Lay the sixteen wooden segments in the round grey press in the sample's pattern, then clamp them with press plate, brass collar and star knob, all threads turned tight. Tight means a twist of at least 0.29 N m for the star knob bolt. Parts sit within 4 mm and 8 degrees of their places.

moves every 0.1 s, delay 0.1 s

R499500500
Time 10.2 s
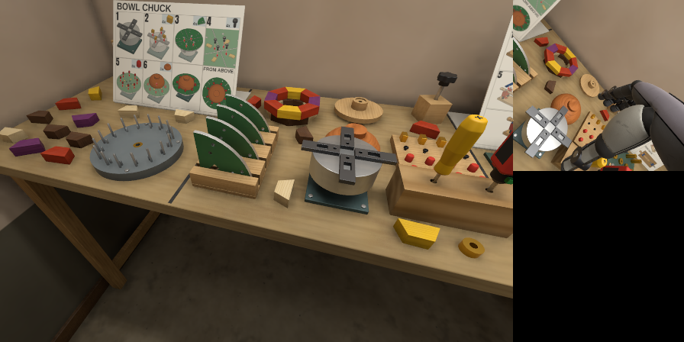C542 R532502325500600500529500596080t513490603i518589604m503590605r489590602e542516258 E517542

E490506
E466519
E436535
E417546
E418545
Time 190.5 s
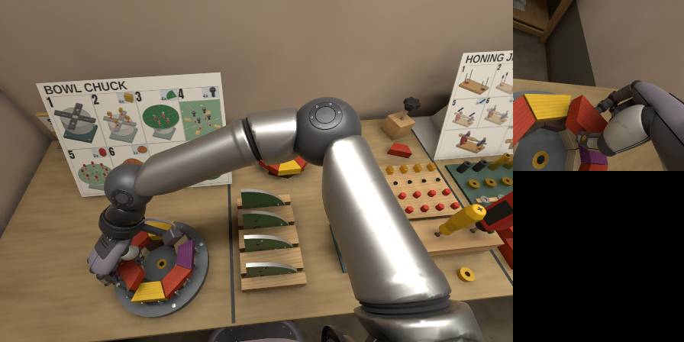C554 R439622277501600500433501426016t513520604i513559605m505538553r492536547e524557307 E494554

R493507489
hold
hold
R500500499500500501500
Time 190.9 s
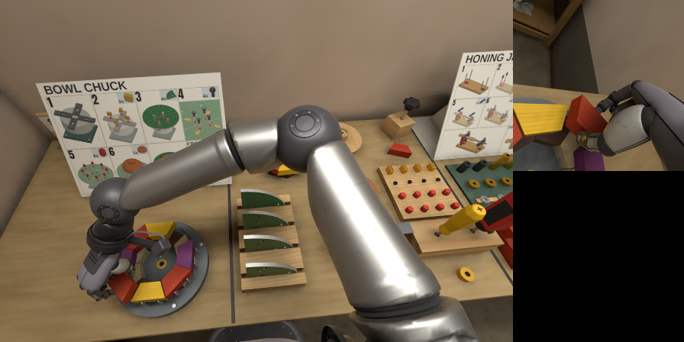C554 R436624273501600500436501423016t513520604i513559605m505538553r492536547e518559305 E494554

hold
hold
R500499502500501501500
R500498503500502501500
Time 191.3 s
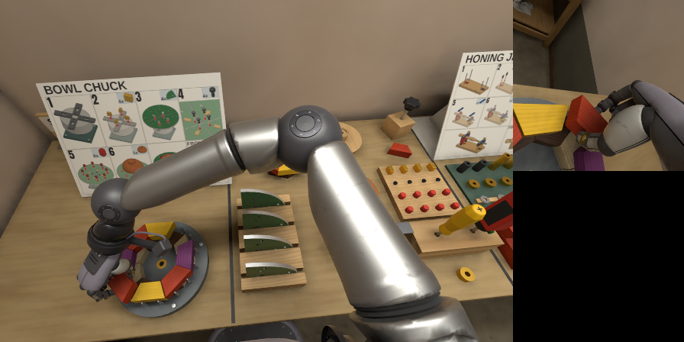C554 R436624273501600500436501423016t513520604i513559605m505538553r492536547e518559306 E494554

R500501503
R500504501500501501500
R500508501
R501508501
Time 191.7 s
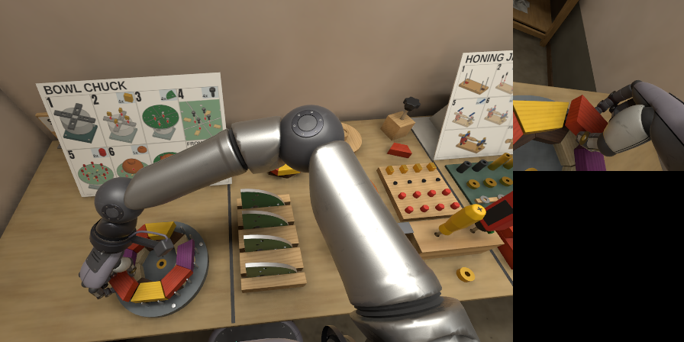C554 R436625274499600500435500424016t513520604i513559605m505538553r492536547e519560306 E494554

R501508502
R502508502
R501509501
R501511500
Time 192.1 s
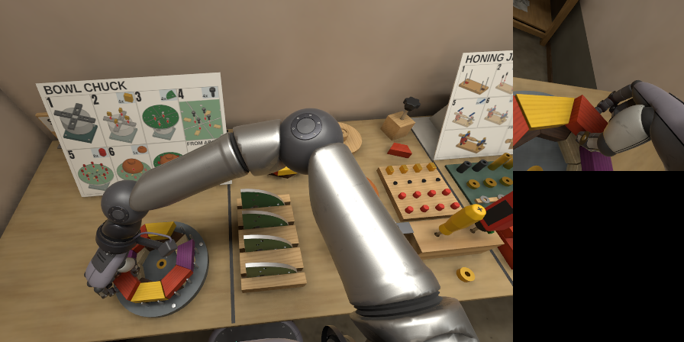C554 R437628274499600500435500424016t513520604i513559605m505538553r492536547e519561306 E494554

R500510499
R500509498e499509501
Re500508501
hold
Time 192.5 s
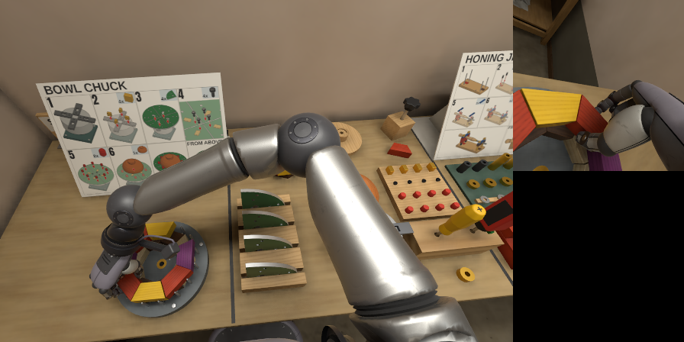C554 R437632274499600500435500424016t513520604i513559605m505538553r492536547e519563306 E494554

hold
hold
Rt503517495r499501500
Rt502513497i501487497r500501500
Rt500504499i500496499r501500500
